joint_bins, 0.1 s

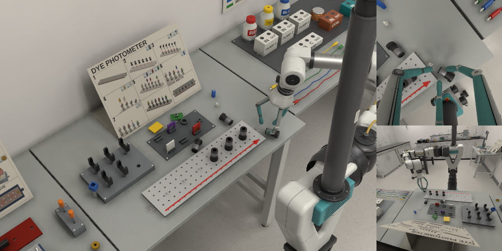R joints 97 81 -93 120 -94 79 19, 446 -312 48, 16 6 -99, -92 -35 -17, 42, tips 0 -27 199, 24 13 199, -23 14 199. Torso joints 268. Base. Camera -278 704 1406, 51 -43 -75, -65 -76 0

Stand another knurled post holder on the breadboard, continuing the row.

126 127 127 127 127 126 128 60 128 128 128 128 128 128 128 128 128 128 128 128 128
